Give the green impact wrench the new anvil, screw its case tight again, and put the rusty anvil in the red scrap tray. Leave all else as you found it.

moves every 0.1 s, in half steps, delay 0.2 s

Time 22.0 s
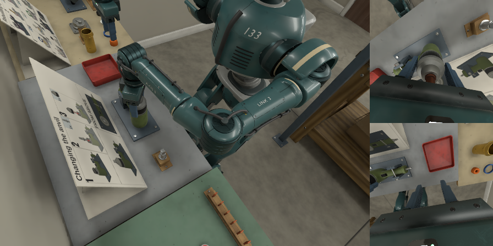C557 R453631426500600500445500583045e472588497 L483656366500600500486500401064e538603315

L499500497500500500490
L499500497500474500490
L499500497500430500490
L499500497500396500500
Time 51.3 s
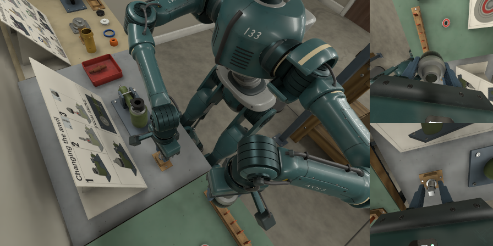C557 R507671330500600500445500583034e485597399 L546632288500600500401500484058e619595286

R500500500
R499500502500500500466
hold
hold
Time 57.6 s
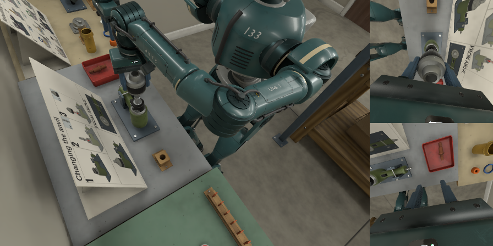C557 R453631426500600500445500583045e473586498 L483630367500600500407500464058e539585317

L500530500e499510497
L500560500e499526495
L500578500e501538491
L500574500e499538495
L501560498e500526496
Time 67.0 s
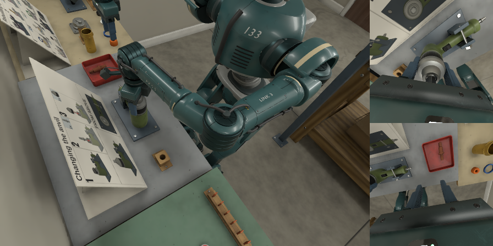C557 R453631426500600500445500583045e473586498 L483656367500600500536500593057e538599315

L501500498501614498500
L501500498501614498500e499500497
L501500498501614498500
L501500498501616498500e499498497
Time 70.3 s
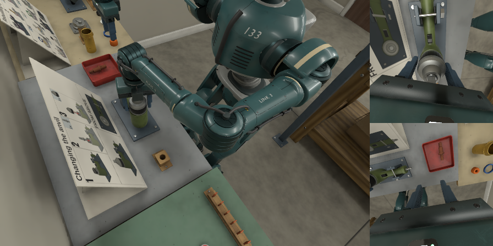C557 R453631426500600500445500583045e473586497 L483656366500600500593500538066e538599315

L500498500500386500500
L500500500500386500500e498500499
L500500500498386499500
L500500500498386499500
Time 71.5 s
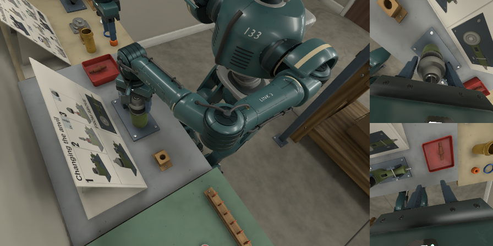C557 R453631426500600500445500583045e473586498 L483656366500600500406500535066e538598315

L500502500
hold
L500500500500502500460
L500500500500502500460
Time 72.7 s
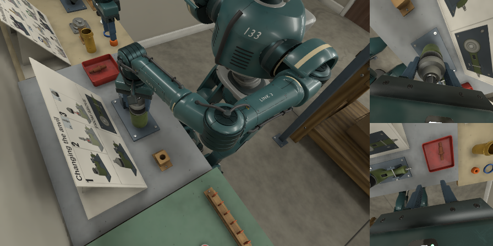C557 R453631426500600500445500583045e473586498 L483656366500600500404500526057e538598315

L500500500500616500500
L503500499500616500500
L503500499501614498500
L503500499501612498500e503498499
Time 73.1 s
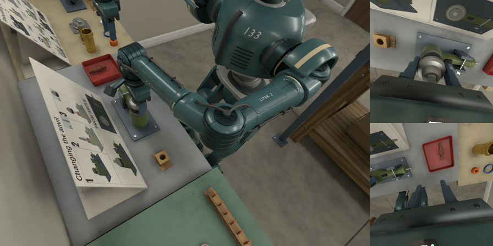C557 R453631426500600500445500583045e473586498 L483656367500600500446500584057e538598315

L501500498501616498500
L501500498501614498500
L501500498501614498500e503502499
L501500498501614498500
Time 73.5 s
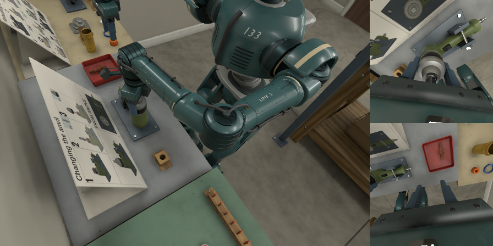C557 R453631426500600500445500583045e473586498 L483656367500600500536501593057e538599315

L501500498501616498500
L502500497501614498500e499500497
L502500497501614498500
R500500500 L502500497501612498500e498498499
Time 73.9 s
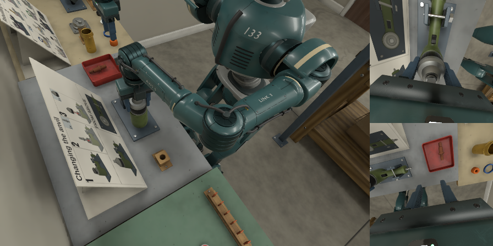C557 R453631426500600500445500583045e473586498 L483656367499600500593501536057e538600315

L499500497501614498500
L499500497501616498500
L499500497501614498500e497498501
L499500497501614498500
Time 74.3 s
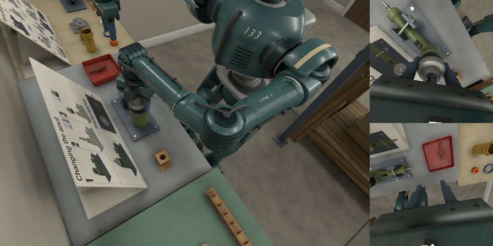C557 R453631426500600500445500583045e473586498 L483656367499600500589501455057e538599315

L499500497500614500500
L499500497500614500500e498498499
L499500497500588500500
L498500499500546500500
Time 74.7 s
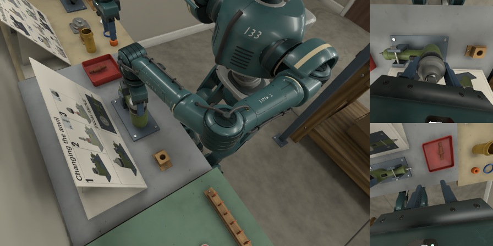C557 R453631426500600500445500583045e473586498 L483656367500600500526500403057e538600315

hold
hold
L498500499500498500510
L498500499500498500509
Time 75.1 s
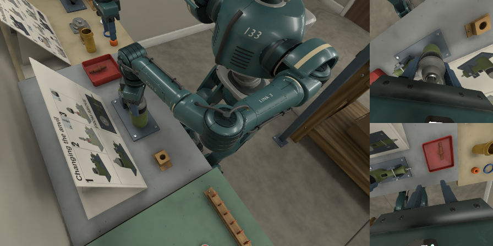C557 R453631426500600500445500583045e473586498 L483656367500600500486500401057e538599315

hold
L500500500500500500500
L500500500500492500500
L500500500500454500500
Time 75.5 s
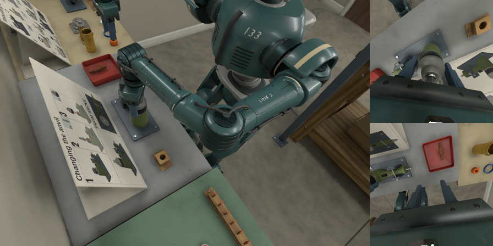C557 R453631426500600500445500583045e473586498 L483656366500600500486500401066e538599315

L500500500500412500500
L500500500500390500500e498496499
L500500500498388499500
L500498500498384499500
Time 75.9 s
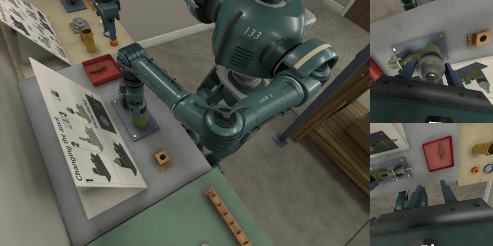C557 R453631426500600500445500583045e473586498 L483656366500600500519500402066e538600315

L502500501500384500500
L500500500499384502500e499498497
L500500500500386500500
L500500500500386500500
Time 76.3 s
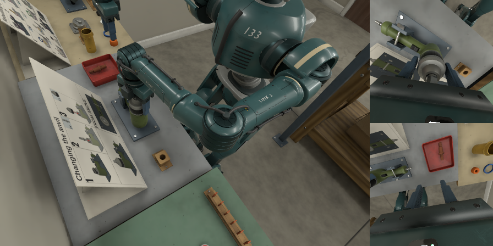C557 R453631426500600500445500583045e473586498 L483656366500600500585500448066e538600315

L500500500498386499500e497498501
L500500500498386499500
L500500500500386500500e498496499
L500500500500386500500
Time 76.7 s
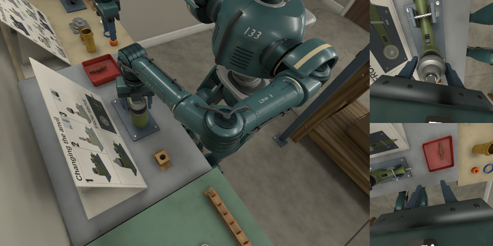C557 R453631426500600500445500583045e473586498 L483656366500600500596500528066e538600315

L500500500500386500500
L500500500500386500500e498498499
L500500500500386500500
L500500500498386499500
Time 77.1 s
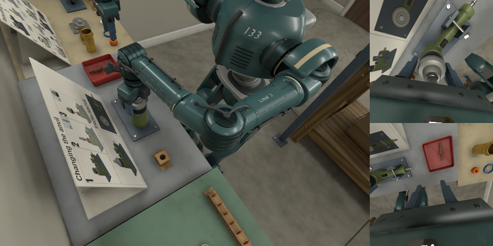C557 R453631426500600500445500583045e473586498 L483656366500600500544500590066e538599315

L500502500498384499500e497500501
L500500500500386500500
L500498500499386502500
L500500500500388500500e501496498
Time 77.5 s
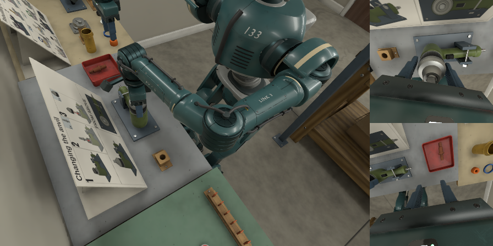C557 R453631426500600500445500583045e473586498 L483657366500600500462500593066e538599315

L500500500500386500500
L500500500500386500500
L502500501500394500500e498500499
L500500500500432500500
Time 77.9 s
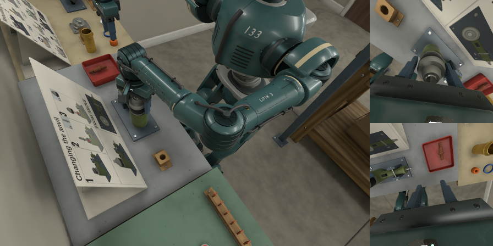C557 R453631426500600500445500583045e473585498 L483656366500600500410500544066e538599315

L500500500500476500500
L500500500500496500500
L500500500500500500460
L500500500500500500460
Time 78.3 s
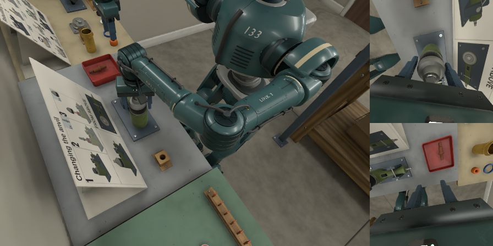C557 R453631426500600500445500583045e473585498 L483656366500600500401500484066e538599315

L500500500500500500460
hold
L500500500500500500460
L500500500500500500460
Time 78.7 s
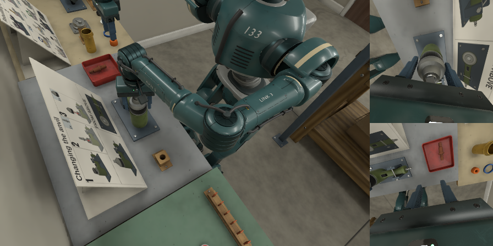C557 R453631426500600500445500583045e473585498 L483656366500600500401500484065e538599315

L500500500500508500490
L500500500500548500490
L500500500500588500490
L500500500500610500500e498498499
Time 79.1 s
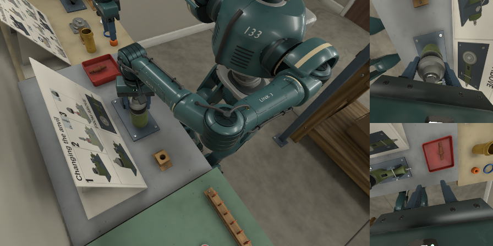C557 R453631426500600500445500583045e473585498 L483656366500600500401500490058e538599315

L500500500500614500500
L500500500500614500500
L500500500500614500500e498500499
L500500500500616500500
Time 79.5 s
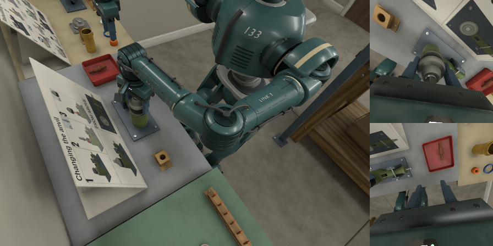C557 R453631426500600500445500583045e473585498 L483656366500600500422500563058e538599315

L503500499500616500500
L503500499501614498500e499500497
L503500499501616498500
L501500498501614498500e501498498
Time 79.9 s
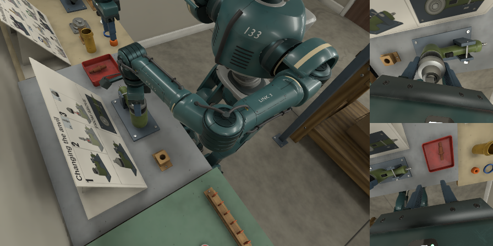C557 R453631426500600500445500583045e473586498 L483656367500600500495500600058e538599315

L501500498501616498500
L501500498501614498500
L501500498501612498500e499500497
L501500498501614498500
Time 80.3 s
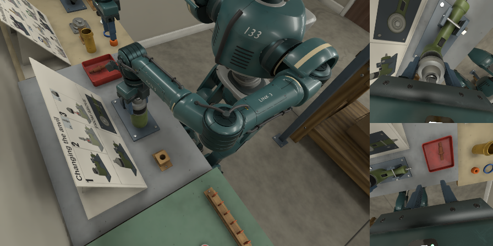C557 R453631426500600500445500583045e473586498 L483656367499600500571501570058e538599315

L502500497501614498500
L502500497501616498500e499498497
L501500498501616498500
L499500497501614498500
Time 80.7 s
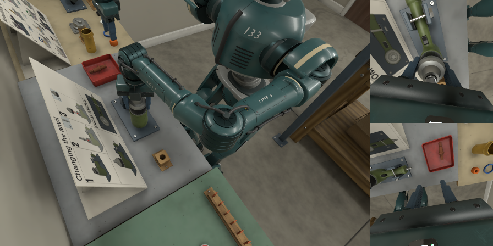C557 R453631426500600500445500583045e473586498 L483657367499600500600501495058e538600315

L499500497501612498500e497498501
L499500497501614498500
L499500497501614498500
L499500497500614500500
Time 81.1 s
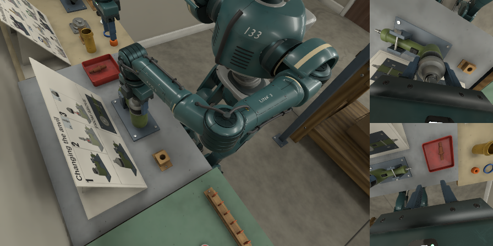C557 R453631426500600500445500583045e473586498 L483657367499600500564501423058e538599315

L499500497500606500500e497496501
L499500497500568500500
hold
L498500499500504500500
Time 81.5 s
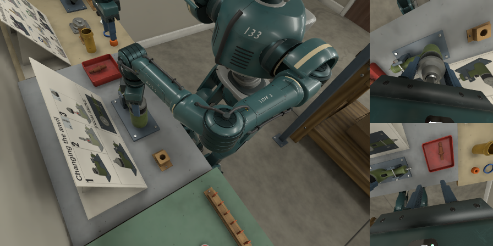C557 R453631426500600500445500583045e473586498 L483657367500600500491500400058e538600315

hold
L498500499500500500510
L498500499500500500508
hold
hold
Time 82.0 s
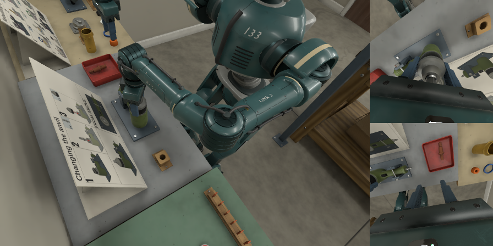C557 R453631426500600500445500583045e473586498 L483657367500600500486500401059e538599315

L500500500500492500500
L500500500500452500500
L500500500500410500500
L500500500500392500500e498496499
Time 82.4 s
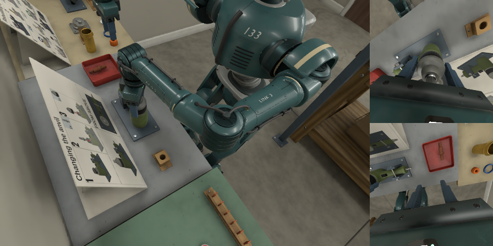C557 R453631426500600500445500583045e473586498 L483657366500600500488500401066e538599315

L500500500498388499500
L500500500498386499500
L502500501500386500500
L500500500500386500500e502498497
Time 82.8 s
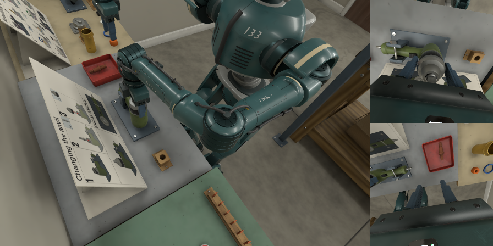C557 R453631426500600500445500583045e473586498 L483657366500600500548500412066e538599315

L500500500498386499500
L500500500498384499500
L500500500499386502500e498498499
L500500500499386502500
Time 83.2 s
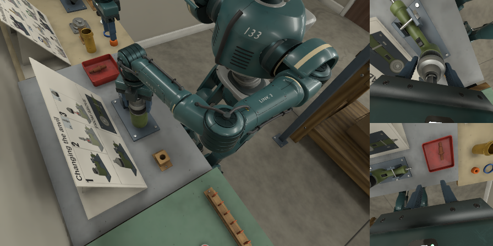C557 R453631426500600500445500583045e473586498 L483657366500600500599500487066e538599315

L500500500500388500500
L500500500501386498500e497500501
L500500500500386500500
L500500500498384499500
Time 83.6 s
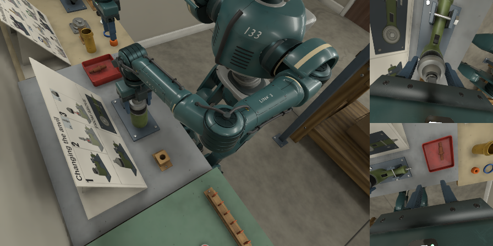C557 R453631426500600500445500583045e473586498 L483657366500600500576500564066e538600315

L500500500500386500500e497500501
L500500500500386500500
L500500500500388500500e498496499
L500500500500386500500
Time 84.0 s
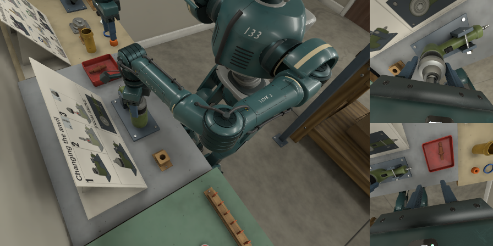C557 R453631426500600500445500583045e473586498 L483657366500600500503500600066e538599315

L500500500498384499500
L500500500498386499500e498500499
L500500500499386502500
L500500500499386502500e499498497
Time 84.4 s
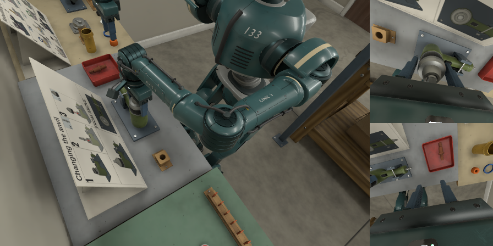C557 R453631426500600500445500583045e473586498 L483657366500600500428500570066e538599315

L500500500500392500500
L500500500500430500500
L502500501500474500500
L500500500
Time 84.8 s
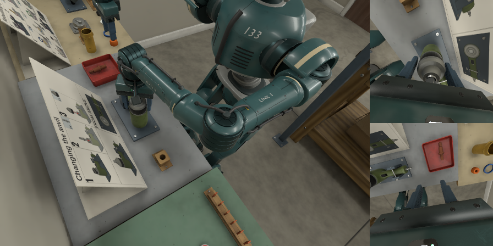C557 R453631426500600500445500583045e473586498 L483657366500600500400500496066e538599315

L500500500500500500460
L500500500500500500460
L500500500500500500460
L500500500500500500490
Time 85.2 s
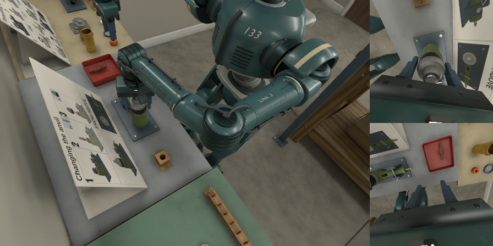C557 R453631426500600500445500583045e473586498 L483657366500600500401500484064e538599315

L500500500500508500490
L500500500500548500490e498496499
L500500500500588500500
L500500500501608498500
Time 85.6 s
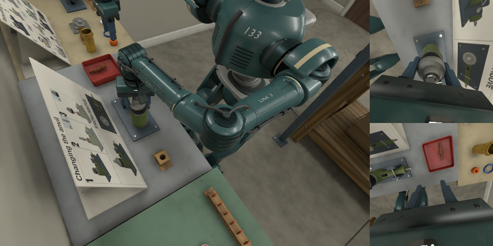C557 R453631426500600500445500583045e473586498 L483657366500600500401500486058e538599315

L500500500501614498500e498500499
L500500500501616498500
L502500501501614498500
L502500501501614498500e498500499
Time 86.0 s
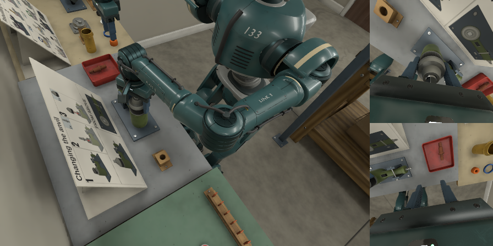C557 R453631426500600500445500583045e473586498 L483657366500600500416500555058e538599315

L503500499501614498500
L503500499501614498500
L503500499501614498500e499498497
L501500498501614498500
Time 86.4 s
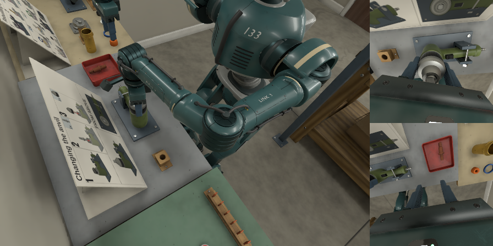C557 R453631426500600500445500583045e473586498 L483657367500600500485500599058e538599315

L501500498501614498500
L501500498501614498500e501498498
L501500498501616498500
L501500498501614498500
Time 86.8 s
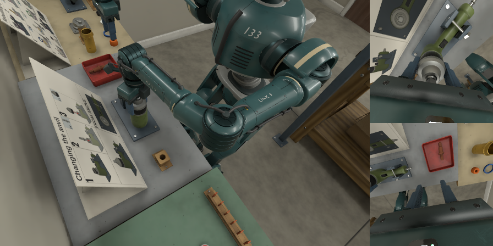C557 R453631426500600500445500583045e473586498 L483657367500600500562501578058e538600315

L502500497501614498500
L502500497501614498500e502498497
L501500498501616498500
L499500497501614498500
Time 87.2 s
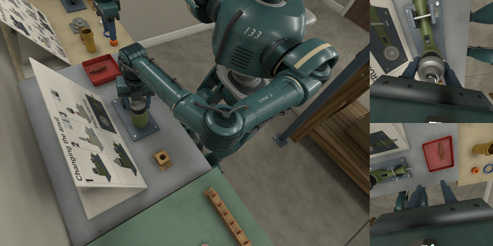C557 R453631426500600500445500583045e473586498 L483657367499600500600501506058e538600315

L499500497501614498500e497498501
L499500497501610498500
L499500497501606498500
L499500497500596500500
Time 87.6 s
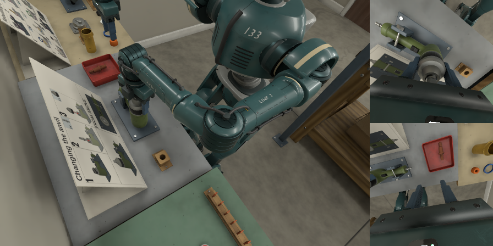C557 R453631426500600500445500583045e473586498 L483657367499600500572501430058e538600315

L499500497500584500500e497494501
L499500497500568500500
L498500499500550500500
L498500499500530500500
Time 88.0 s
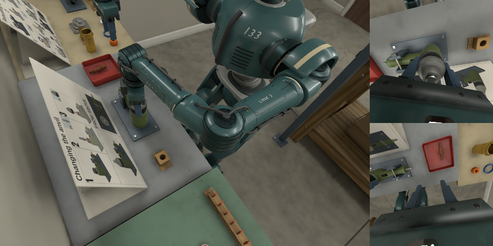C557 R453631426500600500445500583045e473586498 L483657367500600500510500401058e538600315

hold
hold
L501500498500526500500
L501500498500548500500
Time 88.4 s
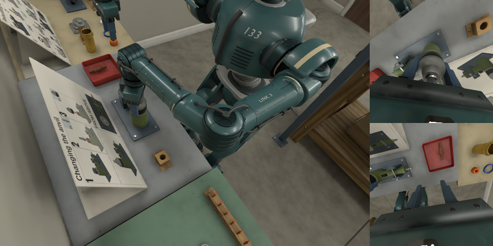C557 R453631426500600500445500583045e473586498 L483657367500600500487500401057e538599315

L501500498500540500500
hold
hold
L498500499500504500522
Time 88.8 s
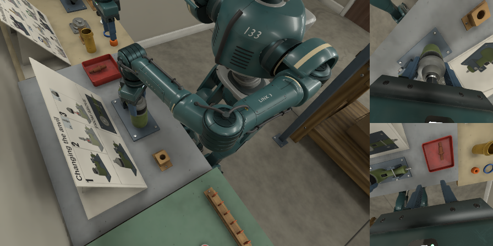C557 R453631426500600500445500583045e473586498 L483657367500600500467500405058e538600315

hold
hold
hold
hold
